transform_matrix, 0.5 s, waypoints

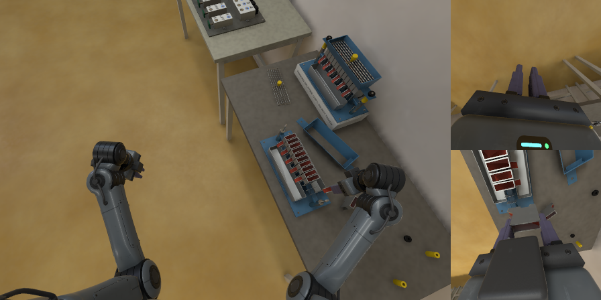R 423 -379 246, 10 -4 -99, 50 -86 9, 54. L 361 370 206, 0 0 -100, 100 0 0, 17. Base. Camera 215 9 966, 36 6 -93, 16 -99 0
right matrix: 0.859 0.501 0.100 0.423 0.507 -0.861 -0.042 -0.379 0.065 0.087 -0.994 0.246; gripper: 0.054
left matrix: 0.002 1.000 -0.003 0.361 1.000 -0.002 -0.001 0.370 -0.001 -0.003 -1.000 0.206; gripper: 0.017
base: 0.000 0.000 0.000

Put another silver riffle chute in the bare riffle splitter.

right matrix: 0.867 0.499 0.008 0.440 0.499 -0.867 -0.005 -0.327 0.004 0.008 -1.000 0.185; gripper: 0.049
left matrix: 0.002 1.000 -0.003 0.361 1.000 -0.002 -0.002 0.370 -0.002 -0.003 -1.000 0.206
